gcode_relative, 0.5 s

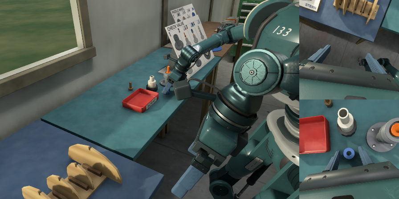R 414 -320 25, 44 -11 -89, -24 -97 0, 56. L 334 353 221, 41 2 -91, -24 -96 -13, 110. Base. Camera 363 655 538, 12 -85 -51, -99 -14 -1

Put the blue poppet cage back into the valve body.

T1 G91 G1 X-0.1 Y0.3 Z-0.5 A0.0 B0.0 C0.0 S20.5
